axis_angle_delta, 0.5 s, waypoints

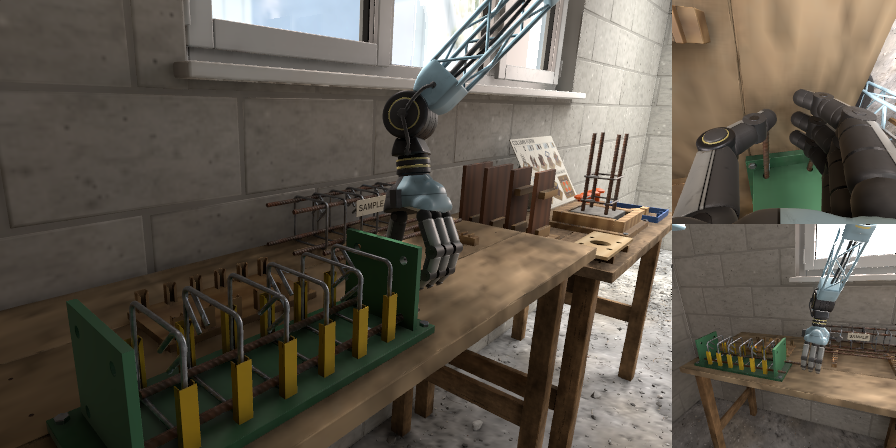R 473 -366 26, -19 13 -97, -97 11 20, 18, tips 0 -22 176, 30 20 178, 0 19 178, -30 19 178. Camera 132 344 318, 58 -78 -25, -80 -60 2

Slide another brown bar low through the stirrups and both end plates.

position: 0.5 4.6 -0.1; rotation: 0.96 0.15 0.24 0.2; gripper: 1.8; thumb: 0.0 0.0 -0.1; index: 0.0 -0.1 0.0; middle: 0.0 0.0 0.0; ring: 0.0 0.0 0.0
